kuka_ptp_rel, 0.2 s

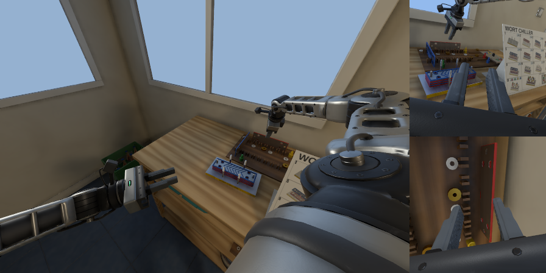R joints 54 92 -75 68 -96 54 135, 332 -727 909, 17 -33 -93, 42 -83 38, 42. L joints 82 13 -118 84 -149 -44 44, 361 -157 999, -32 -95 0, -95 32 0, 25. Torso joints 440. Base. Camera 105 -58 1329, 60 -54 -59, -67 -75 0

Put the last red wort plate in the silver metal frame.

R: PTP_REL {A1 0.35, A2 -2.81, A3 1.23, A4 -4.41, A5 -4.04, A6 3.03, A7 8.62}
L: PTP_REL {A1 0.01, A2 0.02, A3 0.01, A4 0.06, A5 0.00, A6 0.03, A7 -0.03}
